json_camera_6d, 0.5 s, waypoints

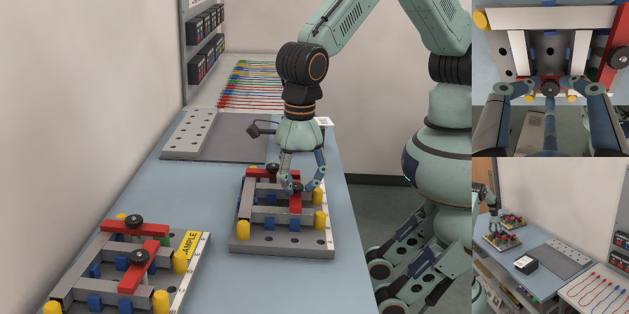R 124 57 914, 1 91 40, 60 -33 73, 36, tips 0 -26 147, 22 13 147, -23 13 147. Base. Camera 1370, 0 -91 -41
{"arm": {"position": [0.124, 0.057, 0.914], "rotation": [-0.800, -0.237, 0.551, 0.600, -0.328, 0.730], "gripper": 0.036, "thumb": [0.000, -0.026, 0.147], "index": [0.022, 0.013, 0.147], "middle": [-0.023, 0.013, 0.147]}, "base": [0.000, 0.000, 0.000]}

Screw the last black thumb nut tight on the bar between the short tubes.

{"arm": {"position": [0.124, 0.057, 0.913], "rotation": [-0.972, -0.087, 0.217, 0.234, -0.398, 0.887], "gripper": 0.039, "thumb": [0.000, -0.028, 0.147], "index": [0.025, 0.014, 0.147], "middle": [-0.024, 0.014, 0.147]}, "base": [0.000, 0.000, 0.000]}
